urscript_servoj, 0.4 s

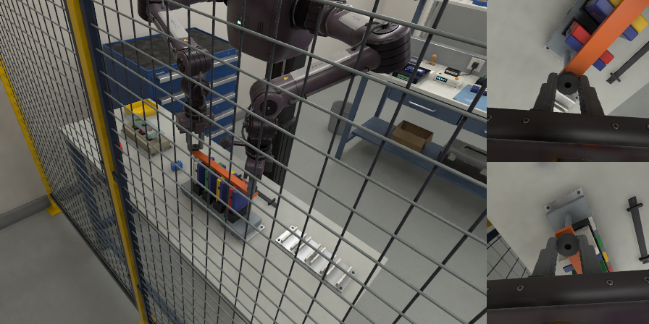R joints 85 -1 -106 79 -73 -2 102, 430 68 1030, 0 0 -100, -94 35 0, 27. L joints 99 62 -124 105 -63 -3 -106, 433 324 1029, 0 0 -100, -84 -55 0, 27. Torso joints 929. Base. Camera 975 729 1651, -60 -50 -62, -69 72 9
servoj([1.4847, -0.0211, -1.8564, 1.3850, -1.2779, -0.0375, 1.7733]) # right
rq_move(193) # right
servoj([1.7236, 1.0801, -2.1620, 1.8257, -1.1043, -0.0455, -1.8450]) # left
rq_move(193) # left
set_torso([0.929])
set_base([0.000, 0.000, 0.0000])

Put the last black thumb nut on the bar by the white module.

servoj([1.4702, -0.0185, -1.8360, 1.3845, -1.2959, -0.0588, 2.5121]) # right
rq_move(214) # right
servoj([1.7411, 1.0803, -2.1821, 1.8308, -1.0984, -0.0361, -2.5949]) # left
rq_move(213) # left
set_torso([0.927])
set_base([0.000, 0.000, -0.0001])
